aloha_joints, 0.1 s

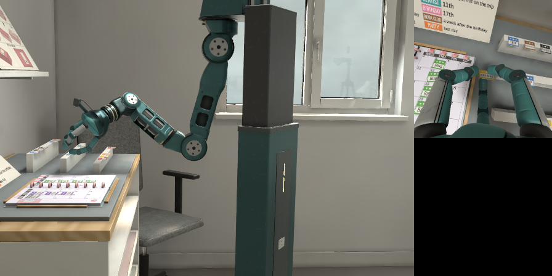R joints -34 7 123 42 -73 98, 436 334 971, 60 45 -66, 40 -89 -25, 20, tips 0 -18 152, 16 9 152, -15 9 152. Torso joints 665. Base. Camera -799 1478 1205, 52 -84 -12, -85 -53 2
[-0.596, 0.119, 2.152, 0.737, -1.273, 1.707, 0.13, 0.000, -0.018, 0.152, 0.016, 0.009, 0.152, -0.015, 0.009, 0.152, 0.665, 0.000, 0.000, 0.000]

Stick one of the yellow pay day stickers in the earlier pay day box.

[-0.747, 0.173, 2.113, 0.614, -1.317, 1.877, 0.11, 0.000, -0.017, 0.152, 0.015, 0.008, 0.152, -0.014, 0.008, 0.152, 0.665, 0.000, 0.000, 0.000]
